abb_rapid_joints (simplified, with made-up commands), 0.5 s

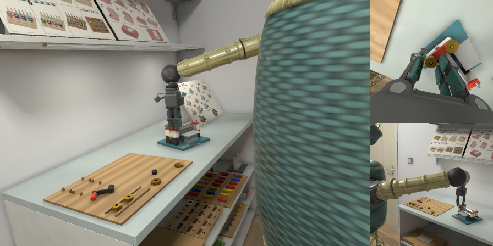R joints 110 38 63 95 -76 -75 12, 803 -180 114, 1 0 -100, 62 -78 0, 31. Torso joints 621. Base. Camera -102 480 395, 76 -60 -24, -63 -77 -7
MoveAbsJ [109.8,38.3,63.4,94.5,-75.5,-75.0,12.4], v10, fine, tool0;
g_MoveTo 30.8;
Set_torso [620.7];
Set_base [0.0,0.0,0.0];

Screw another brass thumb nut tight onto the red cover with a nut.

MoveAbsJ [107.0,39.4,67.5,94.5,-77.5,-77.4,-45.6], v40, fine, tool0;
